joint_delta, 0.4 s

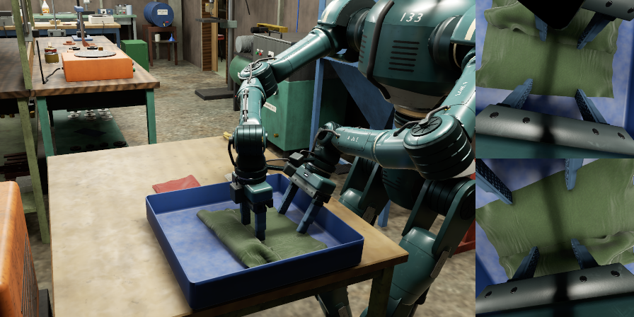R joints 66 2 -88 61 71 -82 -116, 476 31 21, -6 0 -100, 6 100 -1, 63. L joints 65 22 -108 115 29 -81 101, 373 34 20, 46 -4 -89, -8 -100 0, 84. Torso joints 439. Base. Camera 891 757 518, -43 -83 -37, -89 45 2

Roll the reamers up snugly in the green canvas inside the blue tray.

R501493500479497506487500 L495500497491503510497500 B500500500
